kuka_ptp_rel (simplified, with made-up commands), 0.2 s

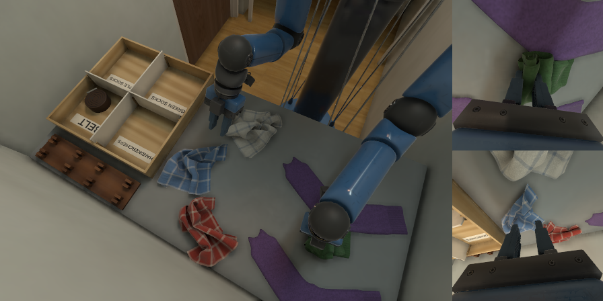R joints 15 -14 139 1 -101 -2, 389 -295 146, 40 -9 -91, 23 97 0, 30. L joints -22 26 70 -12 -100 18, 555 71 28, 1 22 -98, 4 97 22, 22. Torso joints 656. Base. Camera 660 -138 731, -33 -17 -93, -36 93 -4

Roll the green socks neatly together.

L: PTP_REL {A1 0.27, A2 -0.28, A3 0.54, A4 -0.26, A5 -0.04, A6 -0.31}
L: GRIP(12.0)
